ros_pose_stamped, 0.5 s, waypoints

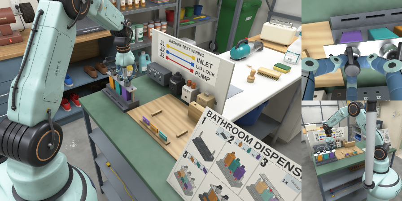R 513 167 147, 5 -2 -100, 77 63 2, 14, tips 0 -15 143, 11 11 142, -12 7 143. Base. Camera -121 -491 679, 63 51 -59, 63 -78 1
pose: {position: {x: 0.5128, y: 0.1668, z: 0.1469}, orientation: {x: 0.428, y: 0.904, z: 0.000, w: 0.025}}
gripper: {position: 0.0139}
thumb: {thumb_x: 0.0000, thumb_y: -0.0153, thumb_z: 0.1434}
index: {index_x: 0.0111, index_y: 0.0106, index_z: 0.1424}
middle: {middle_x: -0.0123, middle_y: 0.0073, middle_z: 0.1428}
base: {forward: 0.0000, left: 0.0000, turn_left: 0.000}

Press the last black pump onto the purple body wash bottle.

pose: {position: {x: 0.5120, y: 0.1678, z: 0.1616}, orientation: {x: 0.428, y: 0.904, z: 0.002, w: 0.023}}
gripper: {position: 0.0194}
thumb: {thumb_x: 0.0000, thumb_y: 0.0102, thumb_z: 0.1277}
index: {index_x: -0.0192, index_y: -0.0110, index_z: 0.1175}
middle: {middle_x: 0.0192, middle_y: -0.0111, middle_z: 0.1172}
base: {forward: 0.0000, left: -0.0002, turn_left: 0.000}
